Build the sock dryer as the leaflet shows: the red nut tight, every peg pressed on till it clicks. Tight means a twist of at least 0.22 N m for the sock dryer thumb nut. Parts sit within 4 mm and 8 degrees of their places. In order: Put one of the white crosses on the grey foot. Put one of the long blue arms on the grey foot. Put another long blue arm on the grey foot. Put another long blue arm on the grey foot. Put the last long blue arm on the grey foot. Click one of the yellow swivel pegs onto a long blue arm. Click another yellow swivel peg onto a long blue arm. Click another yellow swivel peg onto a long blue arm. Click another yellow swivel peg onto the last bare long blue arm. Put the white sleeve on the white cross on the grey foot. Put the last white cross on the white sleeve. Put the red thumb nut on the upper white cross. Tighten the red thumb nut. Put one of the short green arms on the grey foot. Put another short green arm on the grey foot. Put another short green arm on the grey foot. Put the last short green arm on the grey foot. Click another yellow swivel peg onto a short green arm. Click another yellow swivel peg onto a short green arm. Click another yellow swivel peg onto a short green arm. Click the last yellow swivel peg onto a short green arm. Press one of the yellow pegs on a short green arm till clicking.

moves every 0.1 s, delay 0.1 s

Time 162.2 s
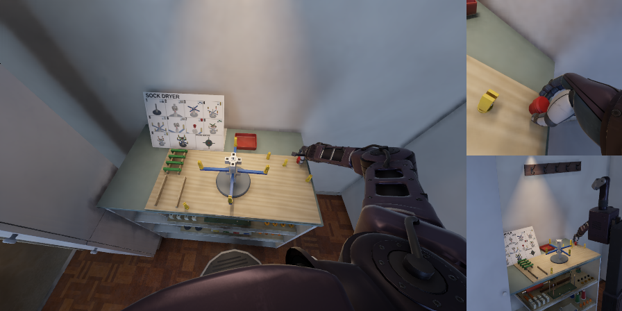C554 R589667368500600500531500595031t513517605i520561606m505561605r492533556l482533550e589577297

Ri500494500m500495500
Rt500500499m501500500
Rt501508498i499496499m500497499r500500499l500500499
Rt501516496i499494498m500494497r500500498l500500498
Rt502519496i499493498m500492497r500500497
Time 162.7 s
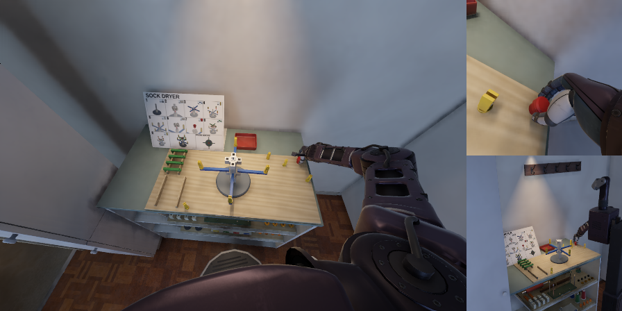C554 R589667368500600500531500595026t513519604i520557606m505559605r492534555l482533549e589577297

Rt501514497i499494498m500493498l501500498
Rr500500498l501501498
Ri499493498r500500498
Rt501514496r500500498l500500498
Rr500500498l500500498
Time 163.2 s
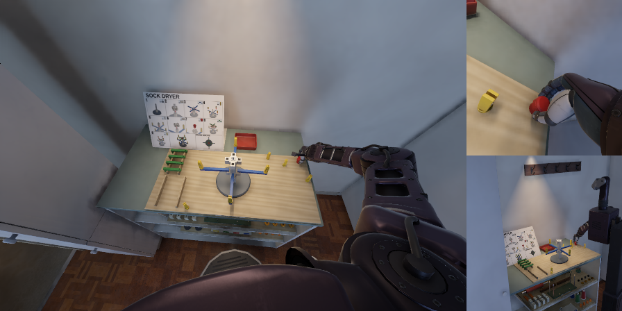C554 R589667368500600500531500595025t513520604i520557605m505559605r492534551l483534546e589577297

R499498498t502515496m500492497r500500498
R497495498499498500500r500500498l500500498
R493491497498496501500t502516496i499492498r500501498
R487484495497492501500t501516496l500501499
R480477493495488501500l500501499e508476502
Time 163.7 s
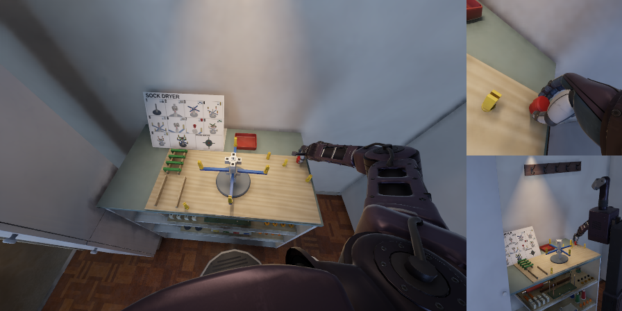C554 R586664367499600498525502597025t513520604i520557605m505559605r492534548l482534544e591574297

R472469491493482501500t501518495m499491497r499501499e508468503
R464465489491478501500t501519495i498491498l500501499e508469501
R458463486490474500500e507474500
R453463484489471500500r500501499e503475502
R449464484490468499500
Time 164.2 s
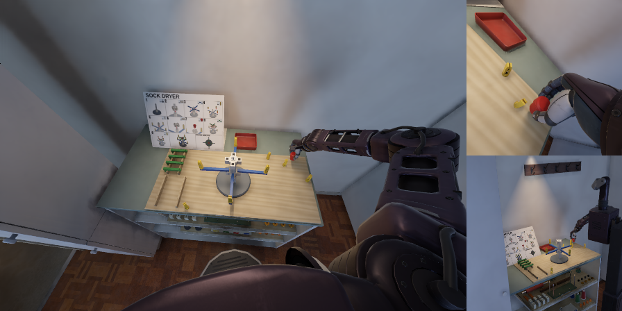C554 R569648361503599484488516598025t513520604i520557605m504559605r491535547l482535543e594560297

R447467483491467498500
R446469483492467497500
R445469482493467497500
R445470481495466498500
R446470481498466499500
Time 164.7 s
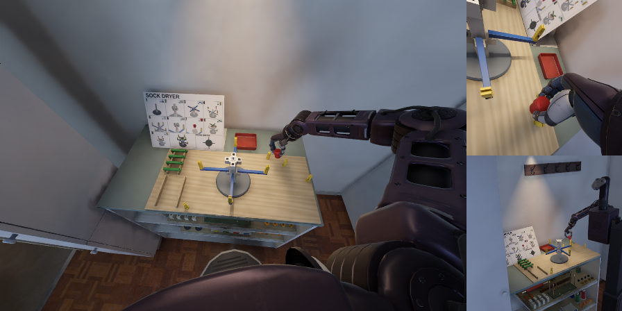C554 R542631352520596479435529570025t513520604i520557605m504559605r492536547l482535543e590552302

R447470481500466501500
R447470481502467503500e484486512
R448471480503467507500
R450473481503468510500
R452477481503469512500
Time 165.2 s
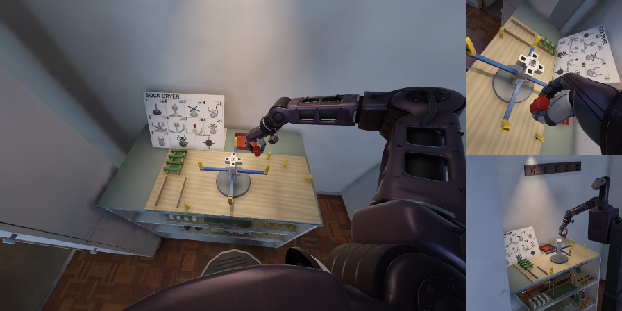C554 R517617343518598496405519525025t513520604i520557605m504559605r492536547l482535543e584547307

R457482483502472513500
R464489486501476513500
R472493490500482512500
R480497493500488509500
R488499495500492505500e495505503
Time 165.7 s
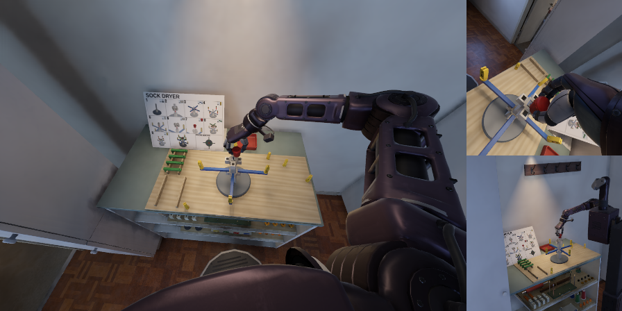C554 R502613338501600500400501493025t513520604i520557605m504559605r492536547l482535543e580552310

R494501497e497500502
R497500498500499501500
hold
hold
hold
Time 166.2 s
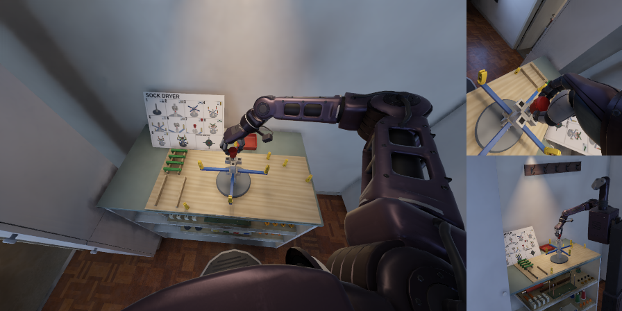C554 R501613338499600500401499490025t513520604i520557605m504559605r492536547l482535543e579552310

R500500499
hold
R500501498
R500502498499500500500
R500503498t500518495i499491497
R499504499
R499505499
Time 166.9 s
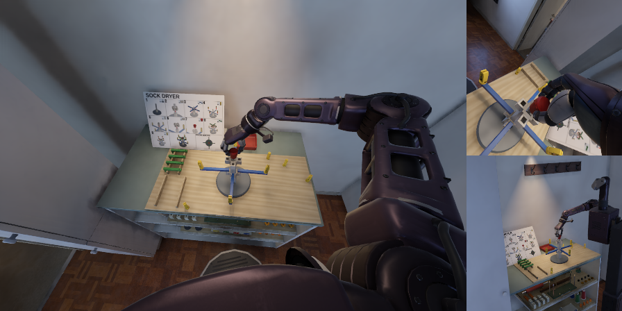C554 R501614338499600499401499490024t512520604i520557605m504559605r492536547l482535543e579553310

R499506499
R499505499
R499505499
R499505498
R499504498
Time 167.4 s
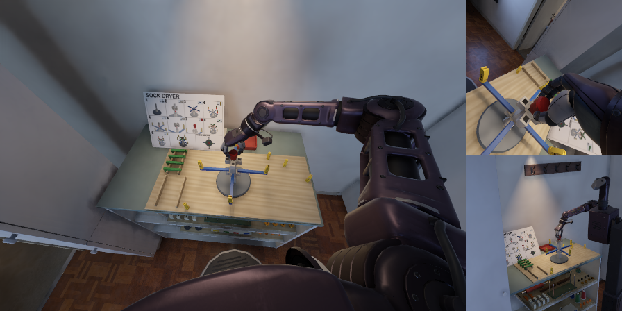C554 R501617338499600499401499490024t511520604i520557605m504559605r492536547l482535543e579554310

hold
R499499499
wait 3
Rt503518495m500490497
hold
R500500499500507500500
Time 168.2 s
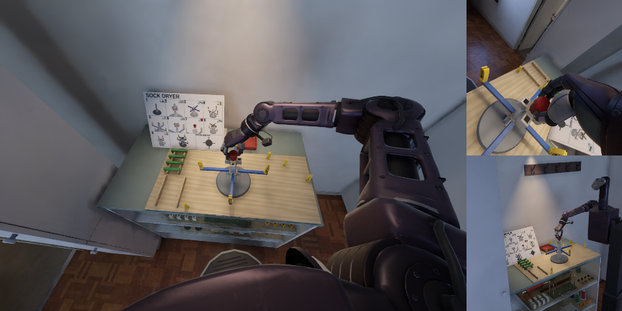C554 R501617338499600499401499490024t512520604i520557605m504559605r492536547l482535543e579555310

R499500499500521500500
R499500499500533499500
R499500499500538500500e509490495
R499500498500538500500
R499500498500539500500
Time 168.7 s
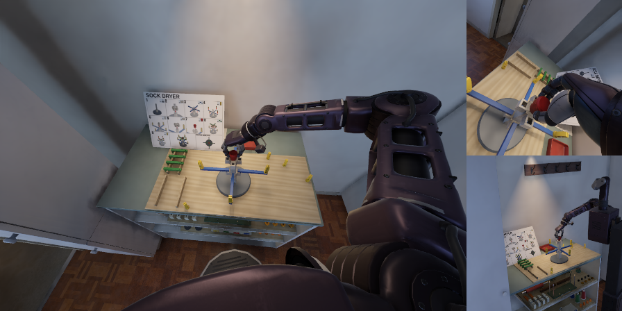C554 R501617338499600500405499532024t512520604i520557605m504559605r492536547l482535543e582551309

R499500499500544500500
R499500500500548500500e494528502
R499500500500551500500t503516495i499492498e484524508
R499500500500552500500e472510515
R498500500500550499500e462490521
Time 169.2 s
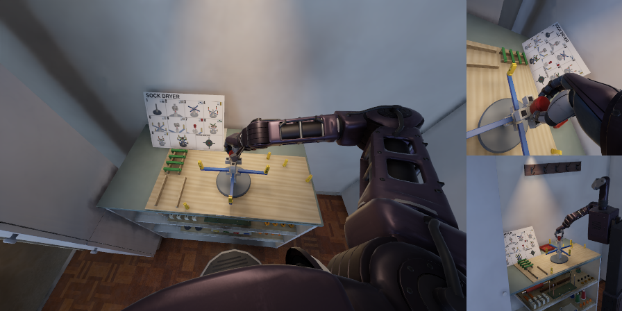C554 R501617338498600500464500593024t513521604i520557605m504559605r492536547l482535543e576559311

R497500499500547499500
R498501499500548499500t502518495i499491498m501490496e433439522
R499500500500550498500e423431514
R500499500500551498500e426446504
R500499500500552498500e437467498
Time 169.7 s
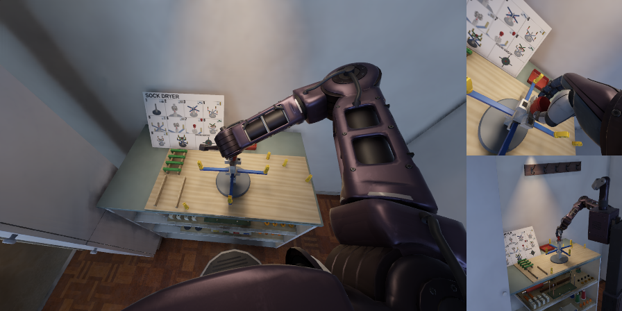C554 R500617339499600501545499589024t511521604i521556605m506559605r492536547l482535543e546535319

R501500500499552499500e447480495
R501500500499548499500t504514496i498494498m499492497e457487494
R501499499499516500500t501506499i499498499m500497499e475484493
R501499498499479500500t499500500i500501500m500501500
R502499497499454500500t499498500i501503500m501504500e522488498
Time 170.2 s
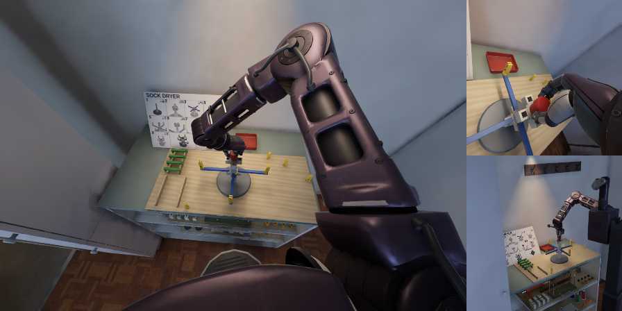C554 R501617339500600500582500558026t512519604i520557605m505559605r492536547l482535543e531526316

R501499497499449500500t499496499i501505500m500506500e538499502
R501500498500447500500t499494500i500509500m500507500r500498502l500499501e547505502
R500500498500447500500t500495500i499507500m500504500r500499505l500498505e559516501
R499500498500448500500r500499504l500499503e569528498
R499499499500447501500t501499500l500500504e573536492
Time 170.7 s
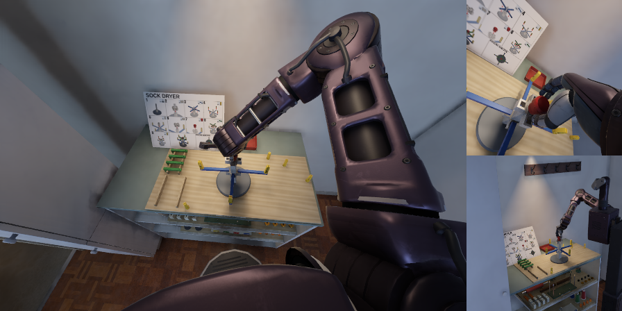C554 R501617338500600499508501600041t511513604i520566605m506566605r492534550l482534545e554531317

R500499499501447501500r500500502l501499503e567536486
R500499499501448501500l501499503e554530483
R500500499500447500500r500500502l501499502e537517485
R499500499500448500500r500500502
R498499500500459501500l500500501
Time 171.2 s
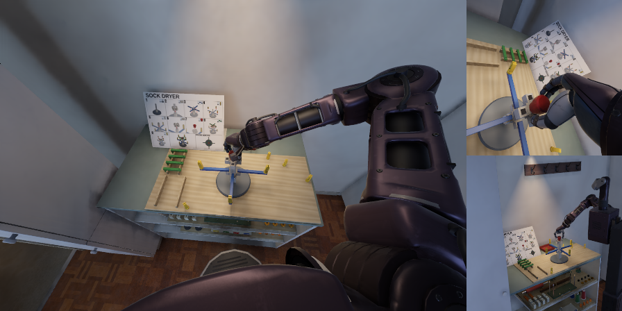C554 R501618338501600499427502568041t512512604i520566605m506566605r492534553l482533549e576540311

R498498501501472502500r500500502
R499498501500481501500e485479502
R500499501501483500500
R499499500501483500500
R499500499500479500500e521542498
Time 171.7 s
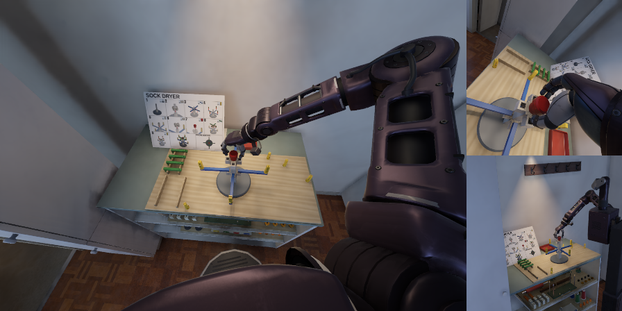C554 R501617339500600500404500530041t512512604i520566605m506566605r492534555l482533550e572534312

R500500499499469500500
R501500499500459500500t501505500i500496500m499496500
R499499499500452501500i500490500m499490500
R497500498500454501500t500505500i500495500m500496500
R498500498500484500500t500504500i500496500m500496500
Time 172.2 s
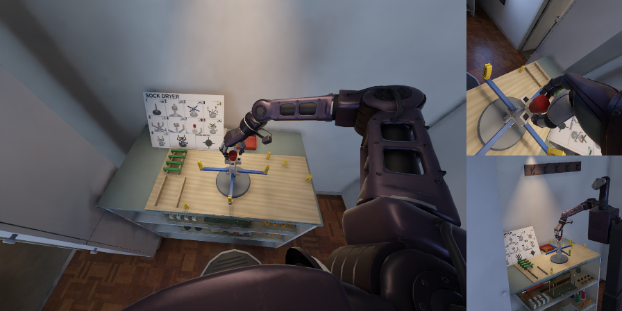C554 R501617339500600500405500469032t513516604i520561605m505561605r492534555l482533550e572553314

R500500498500520499500t500503500i500502500m500502500e512491495
R502499498501542500500t501500500i499500500m500500501
R501499498501545500500t501506499i499497499m500497499r500500499l500500499e515471491
R499499499501541500500t501513497i499492499m500492498r500500497l501500498
R498499500500534500500t501517496i499490498m500490497e495469499
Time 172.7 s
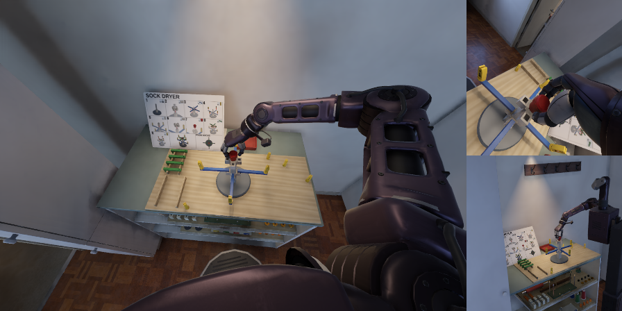C554 R501617339501600500400501508028t513520604i520561605m505561605r492534555l482533550e576544312

R498499499500529501500l501500498e500487498
R499500499500527501500t501517495i499490498m499490497r500500498l500500498e509510496
R499500499500533500500t501518495r500500498e515529495
R500500500500543499500t502518495r500500498l500500498
R500500501500551500500m500489497r500500498
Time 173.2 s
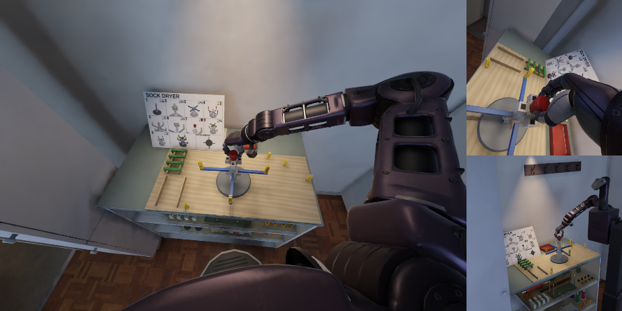C554 R501617338500600499419501558025t512521604i520558605m505559605r492534551l482533547e580548310

R499500501501553500500e484516510
R499500500501553500500r500500498l500501498e470505516
R499500500500553500500
R499500499500553500500
R500500499500552499500m500491497r500501499l500501499e430444517
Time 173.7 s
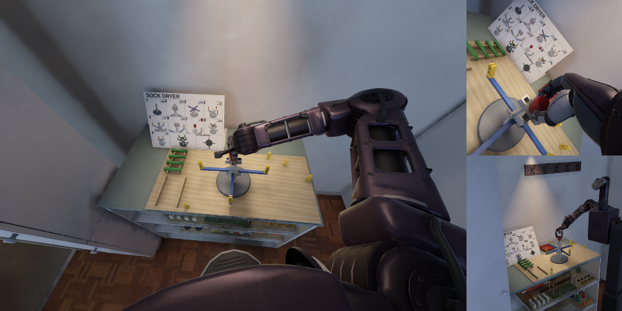C554 R501617338499600499495501600025t513521604i520558605m505559606r492534549l482534544e565551317

R500500500500552498500e422437509
R500500499500553498500t501517495e429454500
R501500499500553499500e440471495
R501500499500552500500t502516496i498492498e450481493
R501500499500528500500t501508498i499496499m500496499
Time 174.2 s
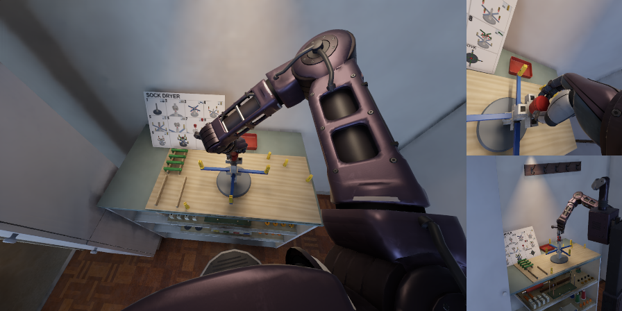C554 R502617339500600500575500566025t513520604i520558605m505559605r492535548l482535543e533529318

R500500499500489500500t499500500i500501500m500501500e495488496
R501500498499459500500t500498500i500503500m500503500e518491499
R501500498500449500500t500497500i500505500m500505500
R500500499500447500500t499494500i500507500m500507500r500500502l500500501e542501501
R499499499500446500500t499494500e558514502
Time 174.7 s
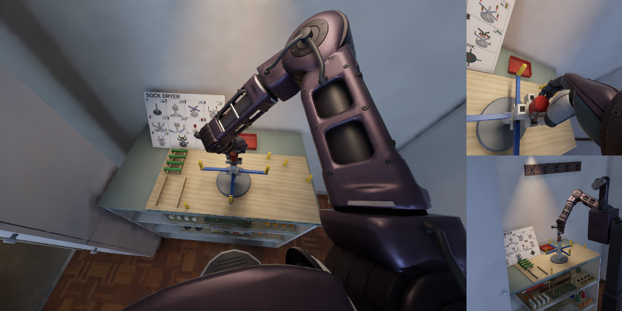C554 R502618339500600500548500588033t513516604i520562605m505562606r492535548l482535543e540526317

R499500498500447501500t499496500r500499505l500499504e570528500
R499499498500448501500t500499500r500499503l500499503e573534494
R499499499500447501500e569536487
R499499499501447501500r500500503l501499503e559531483
R499499499501447501500m500499500e545520483
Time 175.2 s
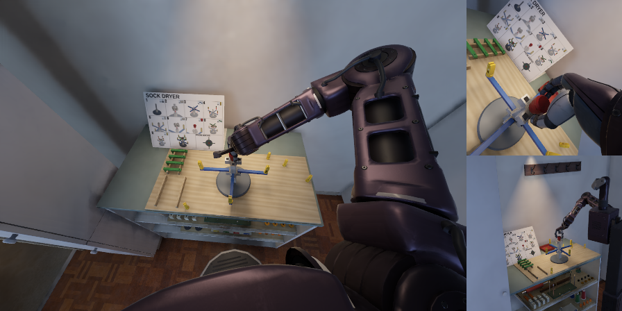C554 R501618338501600498461502592041t513512604i520566605m505567606r492534552l482533547e571540313

R499499499500447501500
R498499500500456501500l500500501
R498497501501471502500
R498498500501481501500
R500498500501485501500e482477502
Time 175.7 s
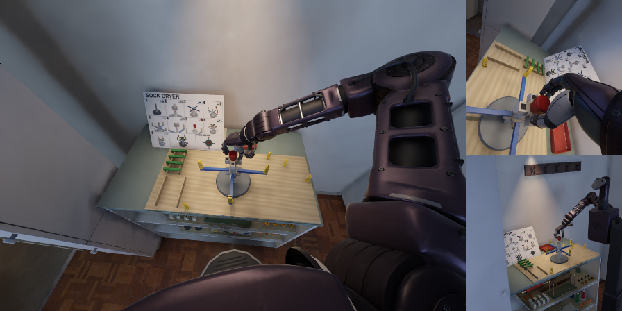C554 R501618338500600499410501545041t513512604i520566605m505566606r492534555l482533550e571532312

R500499501501486500500
R499500500500487500500e508512500
R498500499500486500500
R500500498500481500500
R500499498500470500500
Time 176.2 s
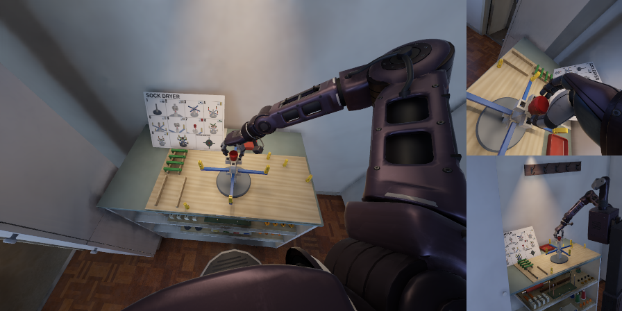C554 R501618339500600500402500521041t513512604i520566605m505566606r492534555l482533550e574538312

R500499498500460500500t500505500i500495500m500494500
R499500499500452501500e488531508
R498500499500452501500t500505500i500495500m500494500
R497499499500467501500t500504500i500495500m500499499
R499499498500485500500t500504500i500495500
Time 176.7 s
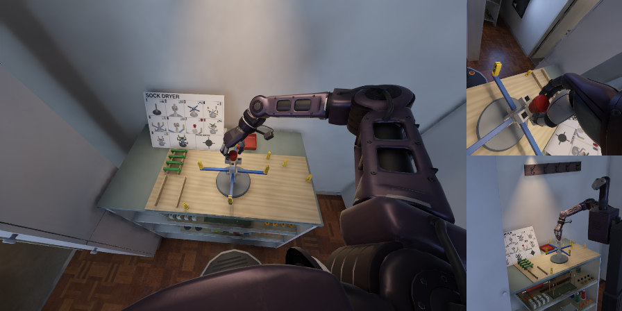C554 R501617338499600499413499451030t513517604i520560605m505560606r492534555l482533550e570552315

Rt500501500i500499500m500501500
Rt500506499i499497499m500496499
Rt501513497i499493498m500492498r500500498l500500498
R499500499500511499500t501510498l501500498
R499500499500530499500t501511497i499493498r500500497
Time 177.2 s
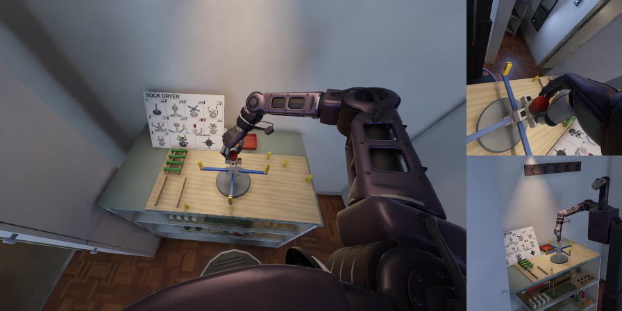C554 R501617338500600499412500452027t513520604i520559605m505559605r492534554l482533548e570552315

R500500499501544499500l501500498e522480489
R500500499501546500500t501512497i499493499r500500498
R499500500501542500500t501514497i499492499m499492498r500500498l500500498e502461495
R499500500500533501500t501515496i499491498m499491497r500500498l500500498
R499500500500523501500t501516495i499490497m500490497r499500498
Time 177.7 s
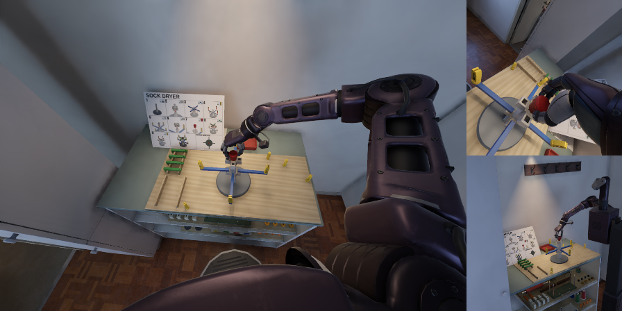C554 R501618339501600500401500515026t513520604i520559605m505559605r492534551l483533546e574538312

R500500500500518500500m500491497r499500498l500500498e477467502
R500500499499516499500t501511498i499494499m500494499r500501498
R499500498499516500500t501513497m499493498l500501499e504504499
R500500499500516500500t501511498m500494498r500501499
R500501499500525500500t502513497
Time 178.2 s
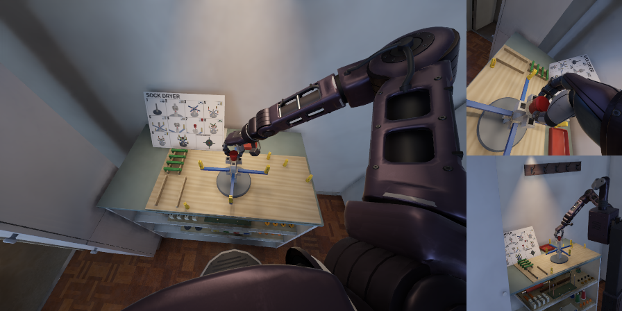C554 R501617338500600500411500546026t512520604i520558605m505559605r492534548l482534544e572533311

R500501499500538499500t502514496i498493498m500492497r499501499l500501499
R500500500500549500500t502515496i498492498m500491497
R500500500501553500500t502516496i498491498m500490497r500501499
R499500500500554500500r500501499l500501500e473514514
R499500499500553499500e459496518
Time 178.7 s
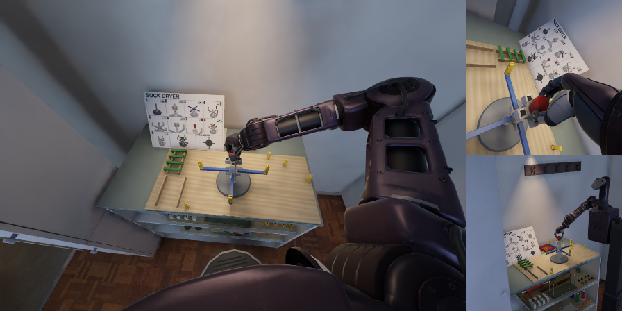C554 R501617339499600499469500595026t514520604i520559605m506559605r492536547l482535543e572548314

R499501499500552499500e447478518
R499501499500552499500e437467514
R500500499500552499500e435464507
R500500499500553499500e434465500
R500500499500553499500e438470495
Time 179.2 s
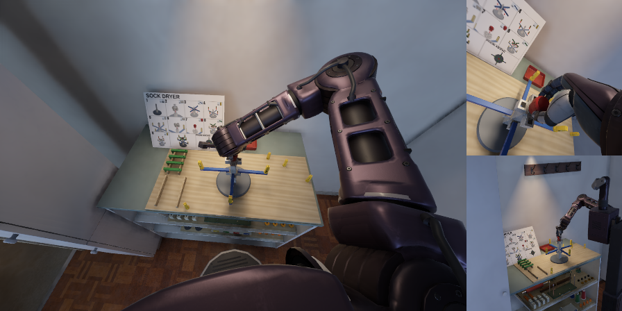C554 R501618339500600500547500588026t514520604i520558605m506558605r491536547l482535543e543534319

R500500499500552499500t500516496i499492498m499493498e446479492
R499500499500527500500t500508498i500496499m500496499e466486493
R500500499500489500500t501500500i500501500m501500500
R501500498500459500500t501497500i500503500m501502500e519491499
R500500498500449500500t500496500i500505500m500504500
